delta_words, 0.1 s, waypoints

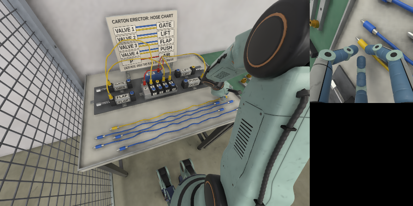R 416 511 450, 65 73 22, -69 68 -23, 15, tips 0 -15 147, 14 8 147, -13 7 147. Base. Head -17 53. Camera 553, 0 80 60, 100 0 0

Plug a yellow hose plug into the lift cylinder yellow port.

R down 2 tipaway 0t500500500i501500500m500500500 B500500500 E501496
